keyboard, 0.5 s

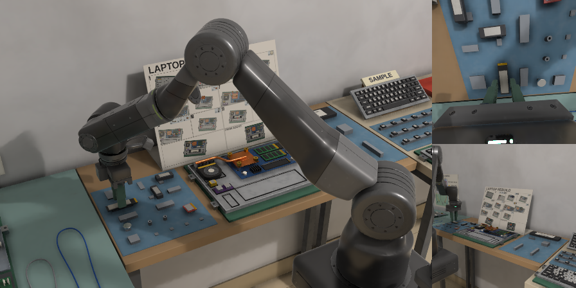R -251 805 1044, 0 100 -1, 46 -1 -89, 26. Base. Camera 835, 0 52 85, 100 1 0

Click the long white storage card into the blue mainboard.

> f6 x26
